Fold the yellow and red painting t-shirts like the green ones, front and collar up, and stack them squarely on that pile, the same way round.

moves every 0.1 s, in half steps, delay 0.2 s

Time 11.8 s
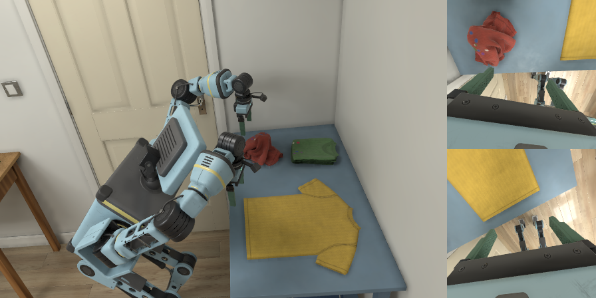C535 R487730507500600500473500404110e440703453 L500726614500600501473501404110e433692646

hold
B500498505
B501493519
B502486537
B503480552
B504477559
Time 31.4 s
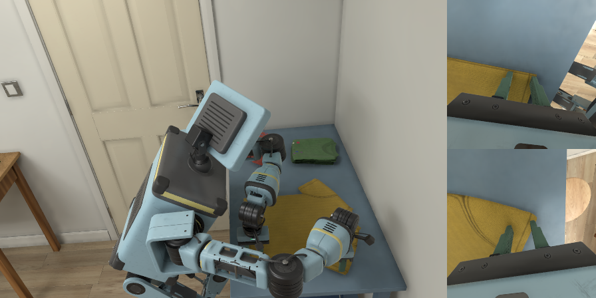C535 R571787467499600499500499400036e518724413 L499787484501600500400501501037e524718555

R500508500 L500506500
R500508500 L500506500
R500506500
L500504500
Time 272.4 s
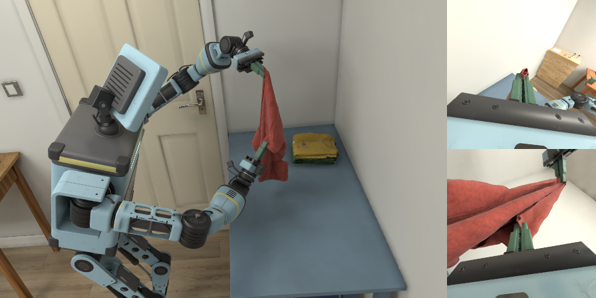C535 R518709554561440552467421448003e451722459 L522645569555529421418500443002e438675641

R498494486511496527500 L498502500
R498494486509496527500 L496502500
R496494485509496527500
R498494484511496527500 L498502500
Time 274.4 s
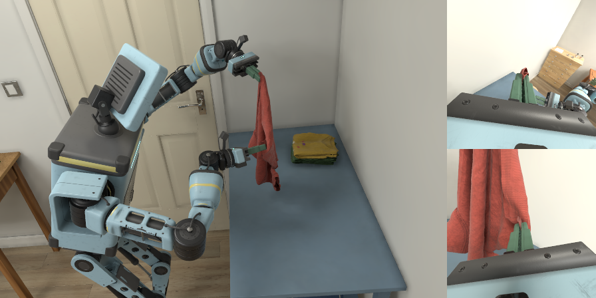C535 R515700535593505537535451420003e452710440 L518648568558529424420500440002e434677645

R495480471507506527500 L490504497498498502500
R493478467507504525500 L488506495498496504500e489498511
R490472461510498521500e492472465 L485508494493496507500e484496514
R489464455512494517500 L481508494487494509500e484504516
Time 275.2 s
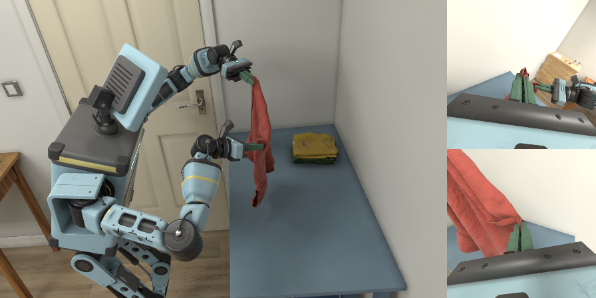C535 R511689520586533538547477415003e449699428 L512651566560527424424489436002e430677650

R483450452512490515500 L479512492489494509500
R483452456517492512500 L481510492491494507500
R484454462521490510500 L483510494495496506500
R484456464525488509500 L483510494500498504500
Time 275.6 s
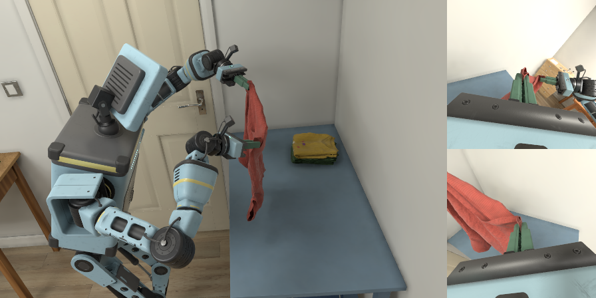C535 R507678508579540547555490417003e444694418 L507653564562524425428477434002e426678653

R484454466527490507500 L485510492502498502500
R481454468525490507500 L485510492502498502500
R483456472523490507500 L485510494500498504500
R484460476523490507500e480500478 L488510497500498504500
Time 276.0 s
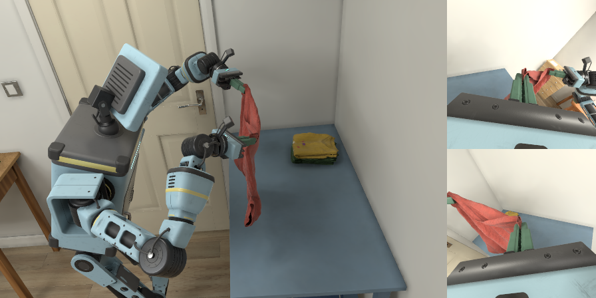C535 R503668500572535560561509421002e438694411 L503655562563525426431474432002e425678655

R488468483520492504500 L490508497
R491476487514494503500 L494504497
R495488493 L496502500500498500500
hold
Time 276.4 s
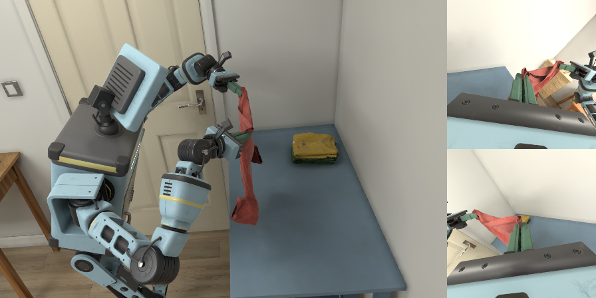C535 R500659495566527570565524428002e434694406 L500658561563526427432473431002e423678655

hold
hold
hold
hold
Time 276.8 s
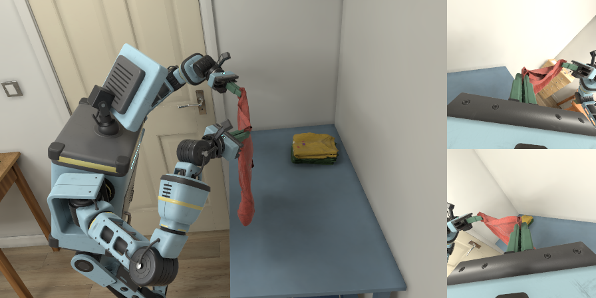C535 R499658494565526571566527430002e434694405 L500658561564526428433473431002e423678656

hold
hold
hold
hold
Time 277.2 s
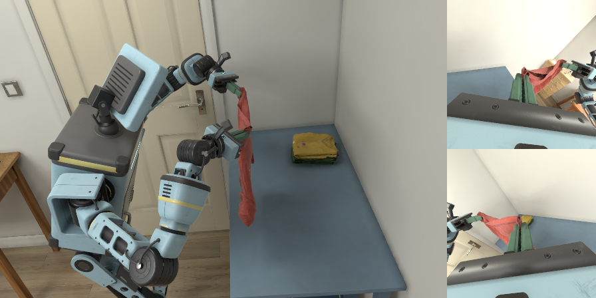C535 R499658494565526571566527430002e434694405 L500658561564526428433473431002e423678656

hold
hold
hold
hold
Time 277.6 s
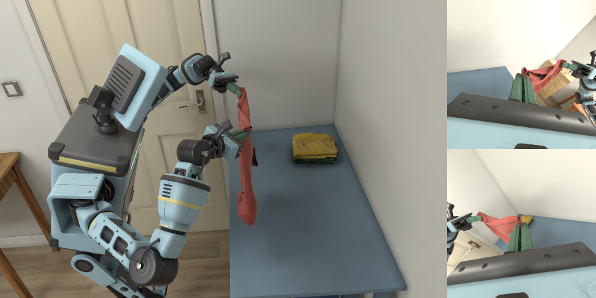C535 R499658494565526571566527430002e434694405 L500658561564526428433473431002e423678656

hold
hold
hold
hold
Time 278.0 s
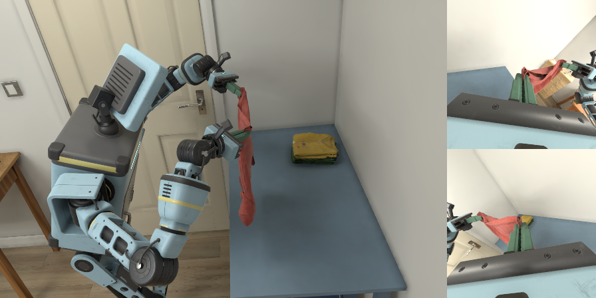C535 R499658494565526571566527430002e434694405 L500658561564526428433473431002e423678656

hold
hold
hold
hold
hold
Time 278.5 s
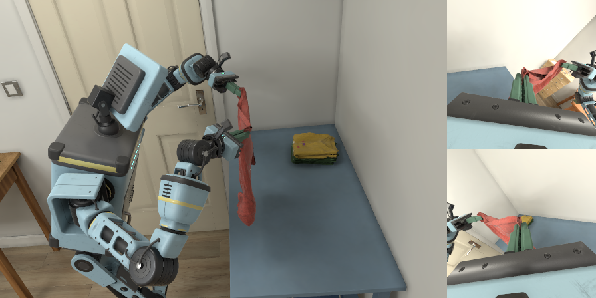C535 R499658494565526571566527430002e434694405 L500658561564526428433473431002e423678656

hold
hold
hold
hold
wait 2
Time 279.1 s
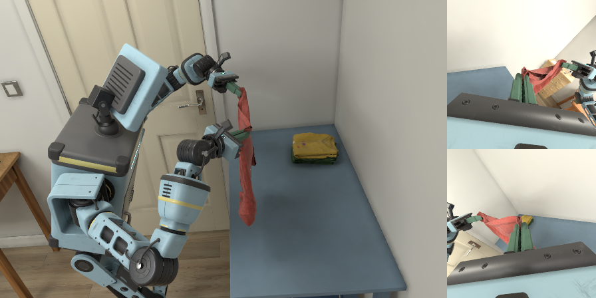C535 R499658494565526571566527430002e434694405 L500658561564526428433473431002e423678656

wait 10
R502502500500502502500 L502502502502498502500
R502504498500502504500 L502504504502498504500
R503506494499504506500 L504504504501496506500
R505508492497504508500 L505506507503494508500
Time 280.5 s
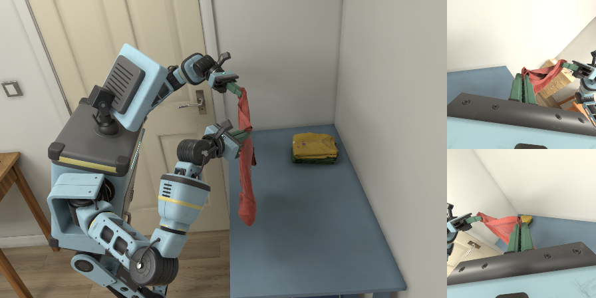C535 R499658494565527571565527429002e434694406 L500658561564527428434473430002e423678656

R505508490497504510500 L503506508503494510500
R505508492499506510500 L503508508503496510500
R503506494499504506500 L503506506503496506500
R502504496498502504500 L504504504502496504500
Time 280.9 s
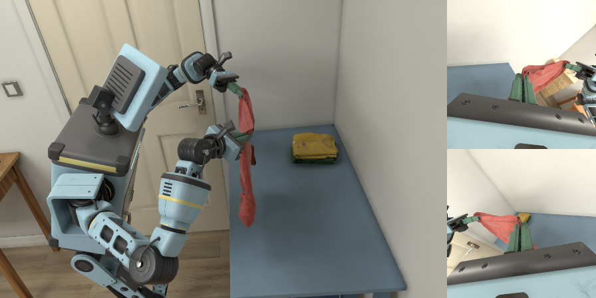C535 R501660492566533568560531426002e434693406 L501660563565533431439469427002e424677655

hold
R500502498500502502500
L500500502
hold
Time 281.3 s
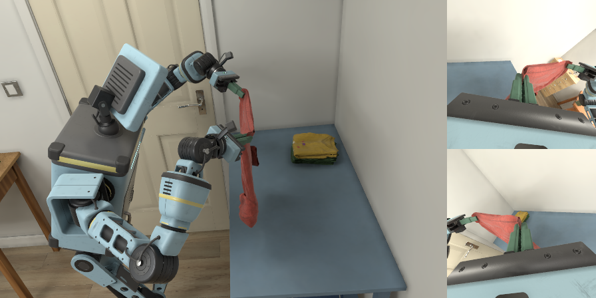C535 R501660492566535567559531426002e434692406 L501660564565535433440469426002e424676655

hold
B496502500
B485507500
B472514500
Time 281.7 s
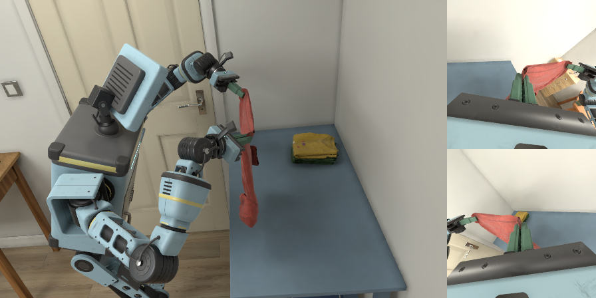C535 R501661491566535566559531425003e434692406 L501660564565535433440469426002e424676655

B460519501
B453523501
B451524501
B454523500
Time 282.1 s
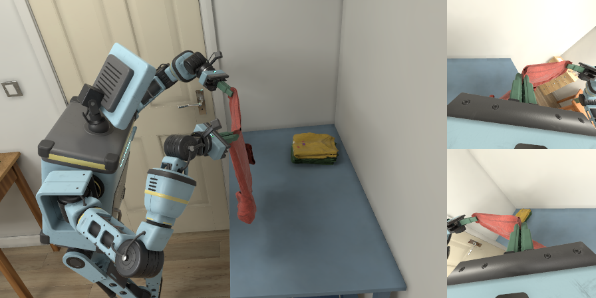C535 R488661498566535567559531426003e423692411 L488660570565535433441469426002e413676660

B461519500
B472514500
B486507501
hold
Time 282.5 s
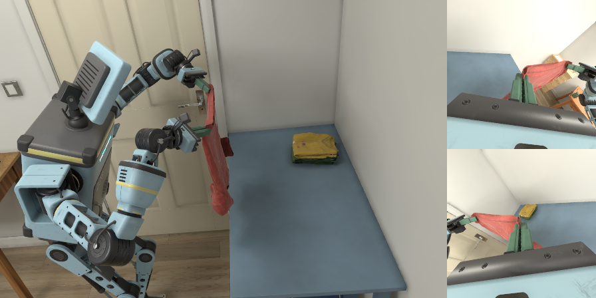C535 R467660508566535567559531425003e403692421 L468660581566535433441469426002e392676670

hold
hold
hold
hold
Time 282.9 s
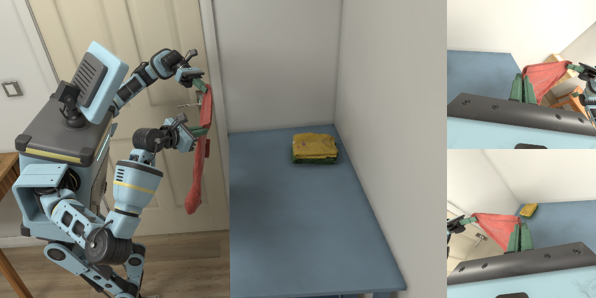C535 R467661509566535567559532425002e400692423 L467661581565535433441469426002e388676672

R498498502
hold
hold
hold
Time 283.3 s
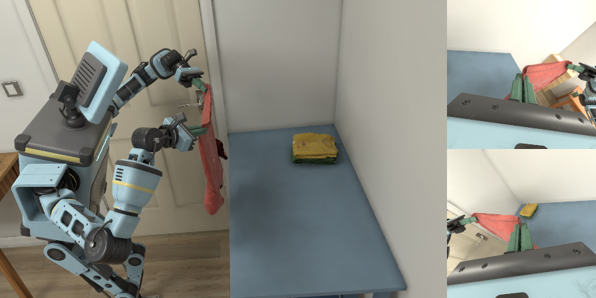C535 R466660509566535567559531425002e400692423 L466660581566535433441469426002e389676672

hold
hold
hold
hold
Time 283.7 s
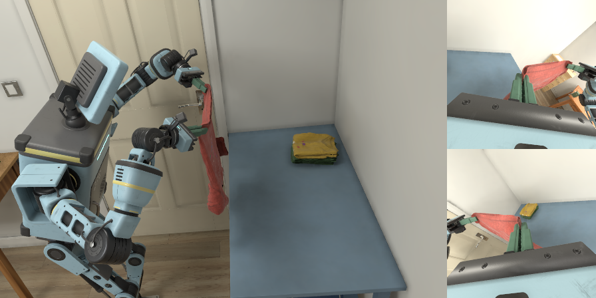C535 R466660509566535567559531425002e400692423 L466660581566535433441469426002e389676672

hold
hold
hold
hold
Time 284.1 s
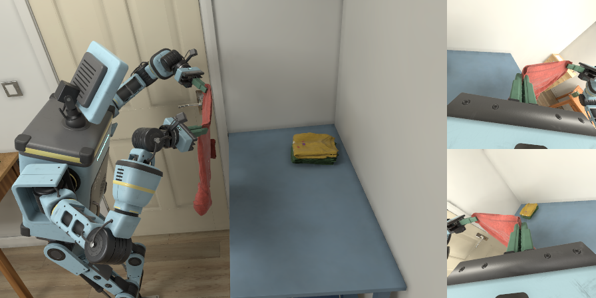C535 R466660509566535567559531426002e400692423 L466660581565535433441469426002e389676672

hold
hold
hold
hold
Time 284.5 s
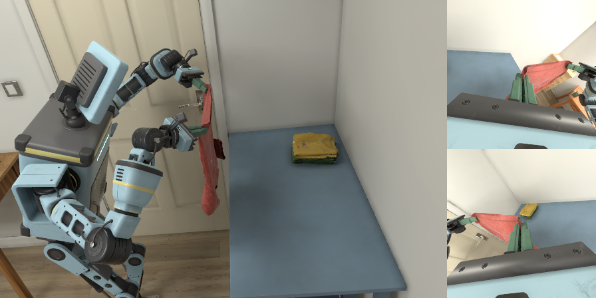C535 R466660509566535567559531426002e400692423 L466660581565535433441469426002e389676672

hold
hold
hold
hold
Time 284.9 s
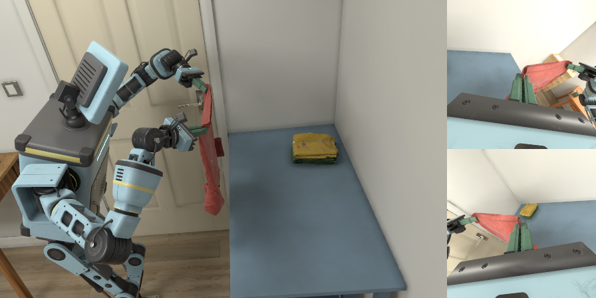C535 R466660509566535567559531425002e400692423 L466660581565535433441469426002e389676672

hold
hold
hold
hold
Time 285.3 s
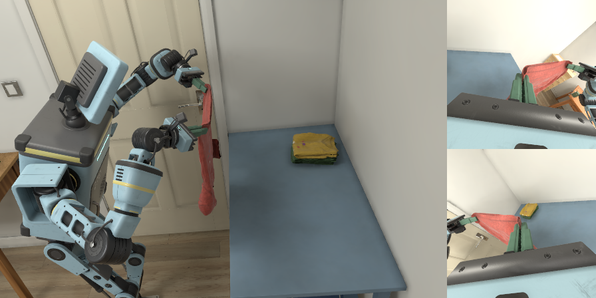C535 R466660509566535567559531425002e400692423 L466660581565535433441469426002e389676672

hold
hold
hold
hold
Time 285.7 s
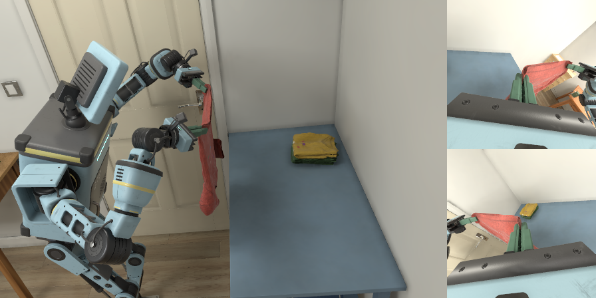C535 R466660509566535567559531425002e400692423 L466660581565535433441469426002e389676672

hold
hold
hold
hold
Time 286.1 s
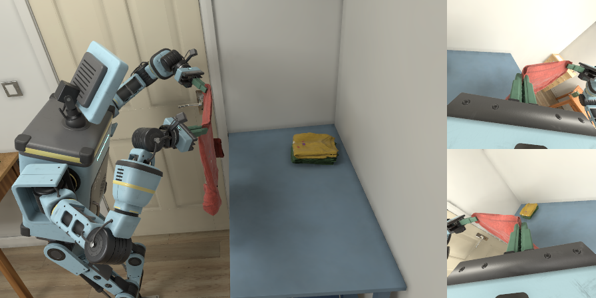C535 R466660509566535567559531425002e400692423 L466660581565535433441469426002e389676672

hold
hold
hold
hold
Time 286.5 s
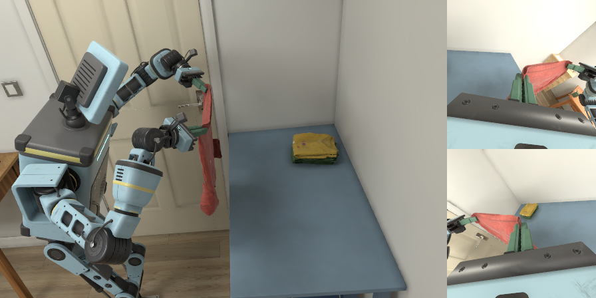C535 R466660509566535567559531425002e400692423 L466660581565535433441469426002e389676672

hold
hold
hold
hold
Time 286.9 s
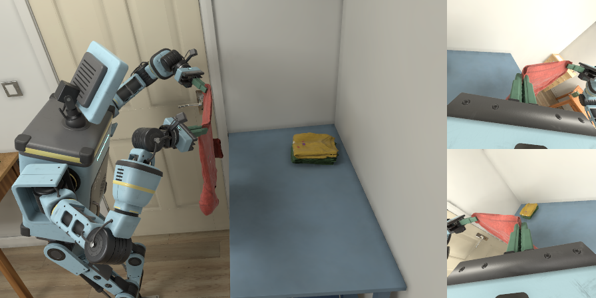C535 R466660509566535567559531425002e400692423 L466660581565535433441469426002e389676672

hold
hold
hold
hold
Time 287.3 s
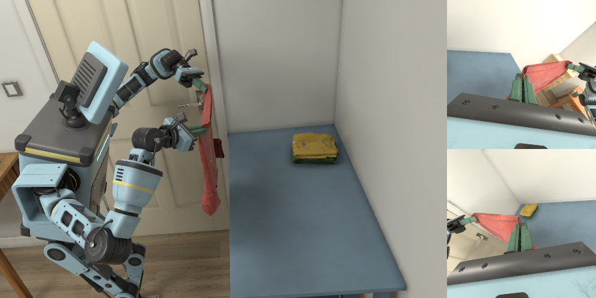C535 R466660509566535567559531425002e400692423 L466660581565535433441469426002e389676672

hold
hold
hold
hold
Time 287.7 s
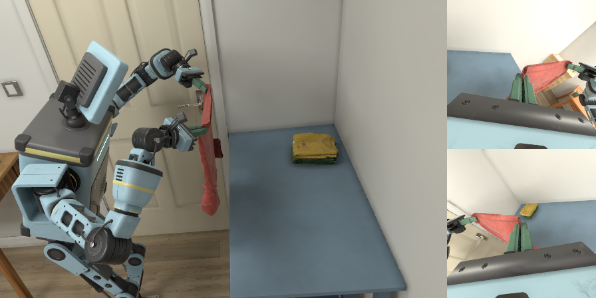C535 R466660509566535567559531425002e400692423 L466660581565535433441469426002e389676672

hold
hold
hold
hold
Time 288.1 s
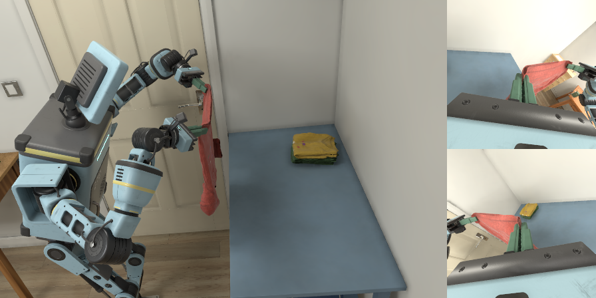C535 R466660509566535567559531425002e400692423 L466660581565535433441469426002e389676672

hold
hold
hold
hold
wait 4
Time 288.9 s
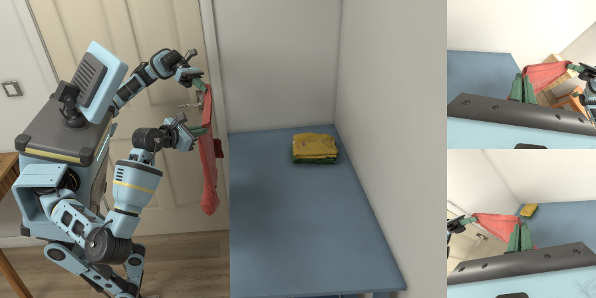C535 R466660509566535567559531425002e400692423 L466660581565535433441469426002e389676672

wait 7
R502506500 L502504500e504508498
R504520500500500502500e511528507 L504518500500500502500e517536496
R504536500e521552512 L504536500e527566493
R506548501500500502500e523566513 L504548500500500502500e531582493
